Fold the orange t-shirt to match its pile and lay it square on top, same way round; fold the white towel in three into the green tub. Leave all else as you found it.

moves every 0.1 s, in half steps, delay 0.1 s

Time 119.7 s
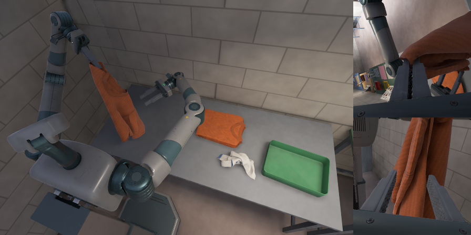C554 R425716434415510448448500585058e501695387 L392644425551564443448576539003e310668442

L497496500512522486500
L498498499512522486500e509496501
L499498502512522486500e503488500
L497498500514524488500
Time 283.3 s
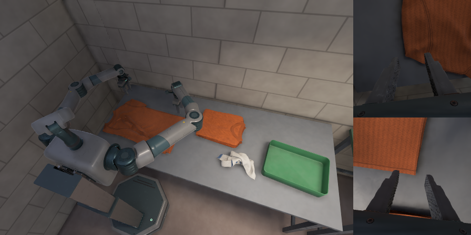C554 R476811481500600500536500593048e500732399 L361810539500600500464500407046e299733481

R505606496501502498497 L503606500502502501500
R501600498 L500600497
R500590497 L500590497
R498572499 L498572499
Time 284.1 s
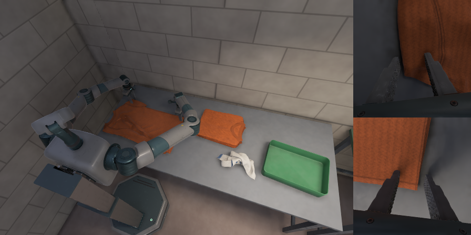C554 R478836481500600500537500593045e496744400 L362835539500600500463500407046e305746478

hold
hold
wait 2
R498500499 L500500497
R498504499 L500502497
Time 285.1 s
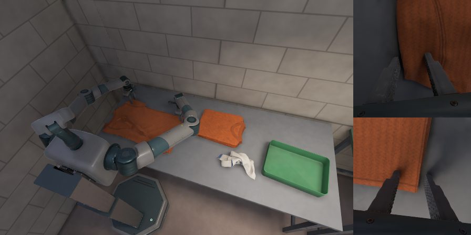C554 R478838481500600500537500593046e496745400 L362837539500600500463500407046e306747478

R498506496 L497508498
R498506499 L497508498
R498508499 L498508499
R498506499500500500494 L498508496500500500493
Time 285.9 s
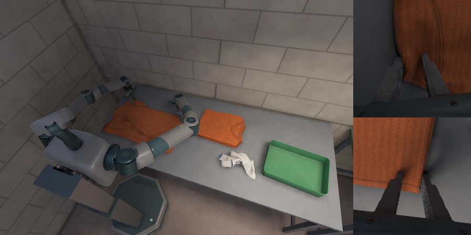C554 R477838480500600500537500593026e495745400 L362838539500600499463499407026e307747478

R496506492 L494506491
R496504492500500500494 L494504491503500500493
R495504489 L495504489502500501500
R497504490501500498493 L496506492502500501494
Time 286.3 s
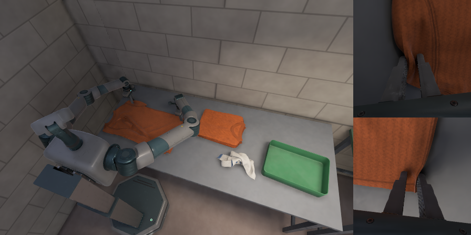C554 R477838479500600500537500593019e496745400 L362838538500600500463500407019e304747478

R495504489 L495506489
R497506490500500500494 L495506489500500500495
R495506487500500500494 L493504485
R495504487 L493506485500500500497
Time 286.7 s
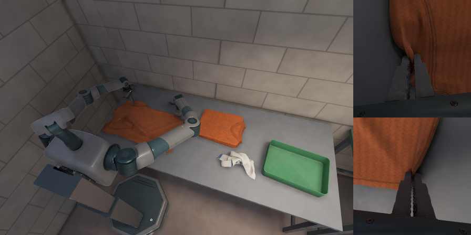C554 R476838478500600500537500593004e497745399 L361838537500600501463501407005e303747478

R495504487
L495506489499500502497
R497506493
L497504493
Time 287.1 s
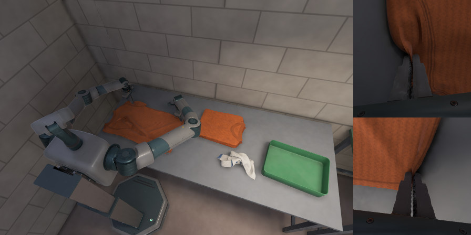C554 R476838477500600501537499593004e498745398 L361838536500600501463501407004e301747478

hold
hold
L498506496
hold
hold
hold
L498506496500500500500
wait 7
R499502494 L498504496
R499500494 L498502496
R499498494 L498500496
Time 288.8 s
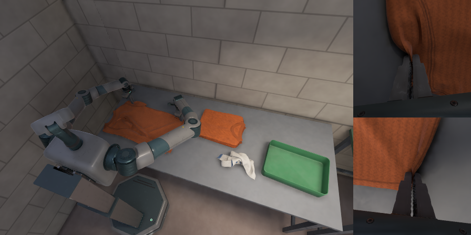C554 R476838477500600501537499593004e498745398 L361838536500600500463500407004e301747478

R500496497 L498498496
R500496497
hold
hold
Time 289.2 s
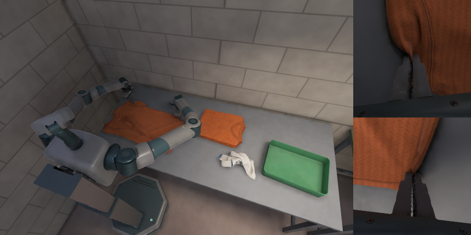C554 R476838477500600500537500593004e498745398 L361837536500600500463500407004e301747478

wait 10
R498496499 L500496497
R498492496 L498492496
R498490496 L498490496
R498488496 L498488496
hold
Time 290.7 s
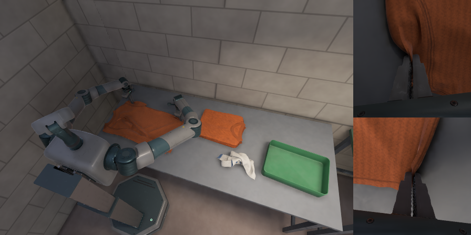C554 R476836477500600500537500593004e498744397 L361836535500600500463500407004e300747478

hold
hold
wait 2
R498498499500500500497
hold
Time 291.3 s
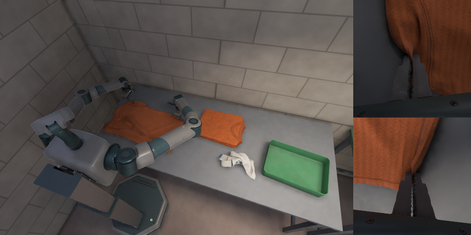C554 R476836477500600500537500593003e498744397 L361836535500600500463500407004e300747478

hold
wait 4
R500492497 L498490496
R498486496 L497480493
R497476493 L497466490
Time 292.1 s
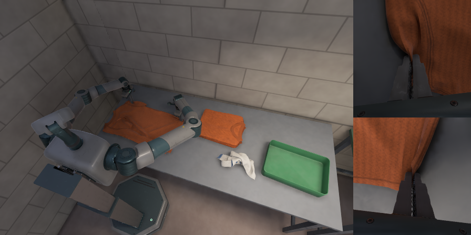C554 R476836477500600500537500593003e499744397 L361835535500600500463500407004e299746478

R497470490 L493454485
R495462487500498500500 L491444479
R492458480 L488436472
R490456473 L483434461
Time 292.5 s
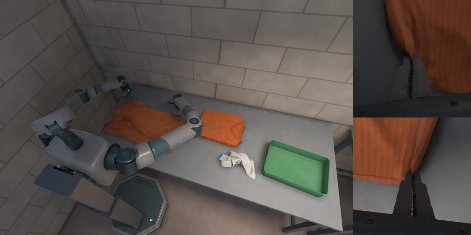C554 R475830475500600500537500593003e500742396 L359827532500600501463501407004e294743479

R487458466 L480436452
R483462461 L474444443
R481468457 L473452437e443476497
R481474455 L469464432e443480494
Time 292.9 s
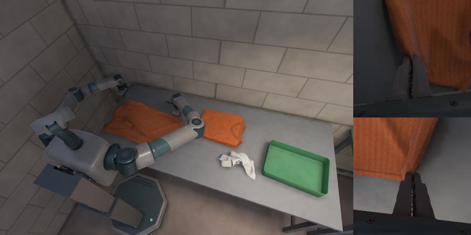C554 R473825470500600501537499593003e504739392 L356819525500600501463501407004e285739479

R480480452 L468472427
R480488449 L468482424
R478494448 L468490424
R478502448 L468502424
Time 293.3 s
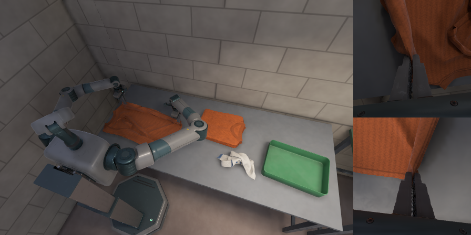C554 R470823463500600501536499593003e507738387 L352816514500600501463501407004e275737477

R478506448 L467512425
R478514451 L470522428
R481518455 L471530430
R481526457 L473540437
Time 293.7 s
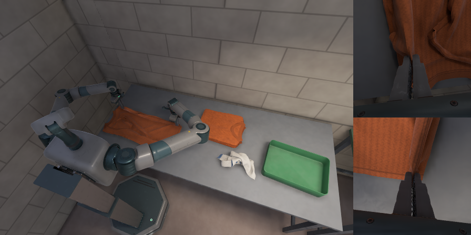C554 R467825455500600500537500593003e509739383 L347819503500600501463501407004e268739474

R483532461 L475548441
R485534465 L480550449
R488532472 L483548459
R491524479 L487540469e493516493
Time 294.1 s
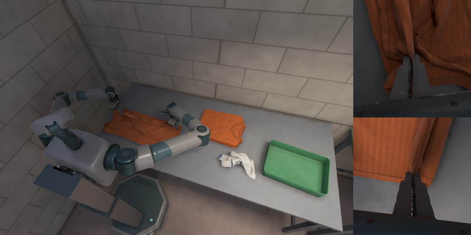C554 R465830450500600500536500593003e509741380 L344826496500600500463500407004e264743472

R495518487 L491532479
hold
L496510492
hold
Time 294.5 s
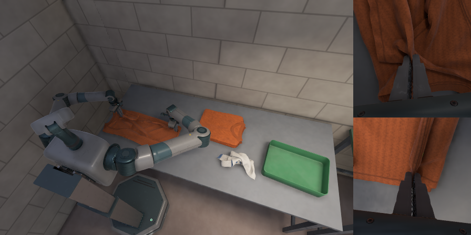C554 R465832449500600500536500593003e509742380 L343830493500600500463500407004e263744471

hold
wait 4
R496504495 L500504497
R496508492 L499508494
R494514491500502500500 L497512493
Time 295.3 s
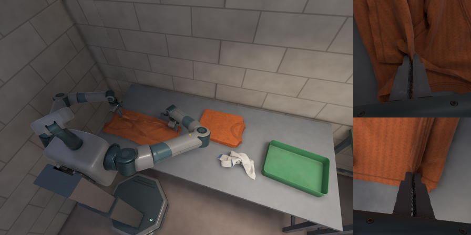C554 R464833448500600500536500593003e509743379 L343831493500600500463500407004e263745471

R496514492 L497514493
R497510493 L497510493
R498506496
hold
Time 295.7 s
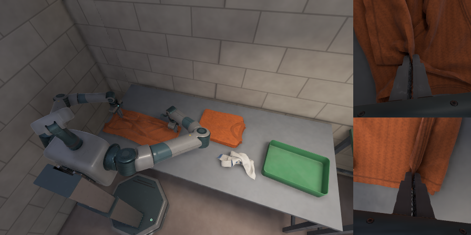C554 R464835448500600500537500593003e509744379 L343833492500600500463500407004e262745471

hold
hold
R500498497500500500515 L498498499498500499514
hold
hold
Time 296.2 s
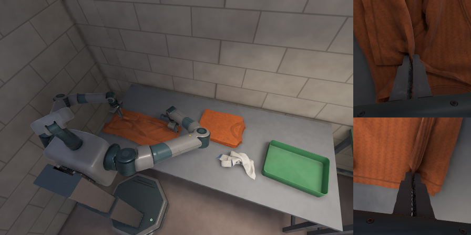C554 R464835448500600500537500593018e509744379 L342833492500600500463500407018e262746470

hold
L500498497
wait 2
R494498488 L495498487502500501500
R490498476 L490496476
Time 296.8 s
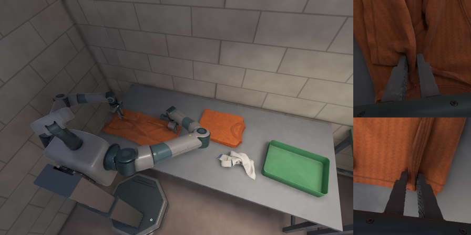C554 R464835447500600500537500593018e509744379 L342833492500600500463500407018e262746470

R483490459 L483488459
R478478448498498499503 L480476449502498501503
R474454447498490499500 L483456454502490501500
R469432454498482499504e514466490 L492436470500482500504
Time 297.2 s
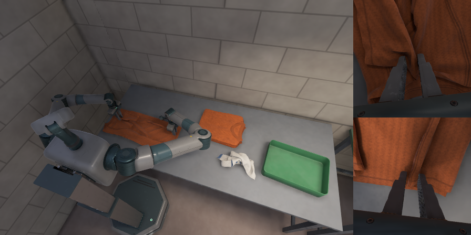C554 R461833441500600500536500593021e511743376 L340830486500600501464500407021e258745469

R463412466500472500500e510454502 L504420491500472500500
R454400478500466500504 L514412508500466500504
R448394488500462500500 L525408520500462500500
R439390496498462499504 L532408527500462500504
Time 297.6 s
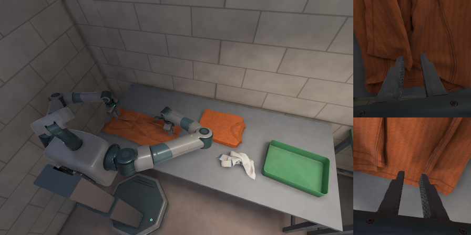C554 R454817437501600501519499598033e512736376 L342816486500600501482501402033e258740470

R433390502498460499500 L537410534500460500500
R428392505497460500505 L541414536500460500504e546458528
R426400504499460502500 L541420536500460500500e548462526
R426406504499460502500 L542426534500460500503
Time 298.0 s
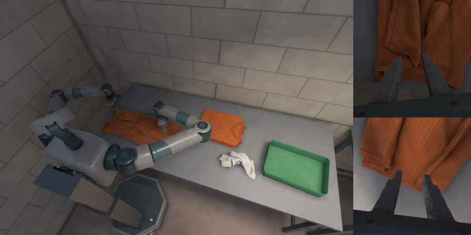C554 R444803438501600500500500600038e510729384 L347805491500600501500501400037e264734474

R430418502500460500500 L539438532500460500500
R431428501500460500503 L536446528500462500500
R434436500500460500500 L530456526500460500500
R435442498500460500500 L528460522501462498500
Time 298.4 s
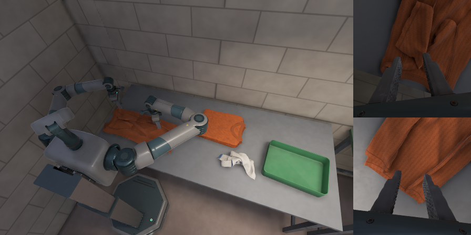C554 R434791438500600500480500598041e506724393 L353796496499600500521500402040e270731477

R436446497500460500500e465464554 L527464521501460498500
R437448495498460499500 L527466521501460498503
R439448496500460500500 L527466521500460500500
R440450495499460502504 L525468520500460500504
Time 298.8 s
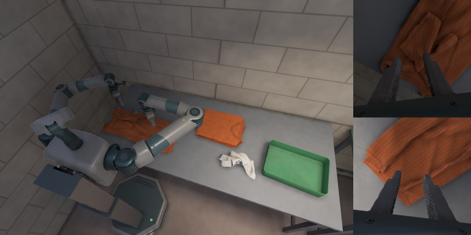C554 R425783438501600500459500591041e500718401 L357791500500600500541500409043e275729478

R439452496499460502500 L525470520500460500500
R440454495499460502500 L525472517502460501500
R437456495500460500500 L525474517502460501500
R437460495500460500500 L525474517502460501500
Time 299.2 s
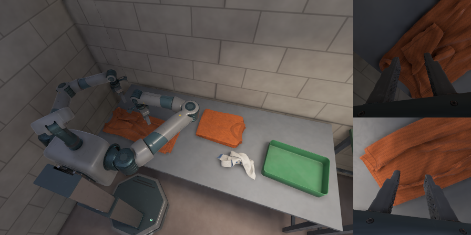C554 R416776438500600500441500581045e494714408 L361787503499600500559501419045e279727480

R439462494500460500500 L525476517501460498500
R440466495500462500503 L523478516501460498503
R440468495500462500500 L523480516501462498500e530490506
R440472495500460500500 L521484515500462500500e530486506
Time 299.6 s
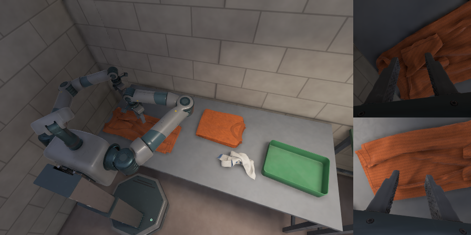C554 R405770437500600500424500565048e487711415 L365784506500600500576500435048e284726481

R440476495500460500500 L521486515500460500500e528490505
R440480495500460500500 L520488514500460500500
R445484495500464500500 L519488511501464498500
R450490494500468500500 L516492509501468498500
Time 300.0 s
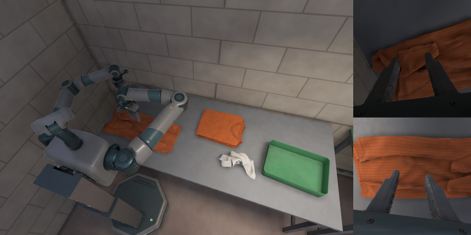C554 R397768437501600500414501550048e479708421 L368782508500600500587500450048e287724481

R462494495500474500500 L511494505500474500500
R470496494499480502500 L509496504500480500500
hold
R491498496
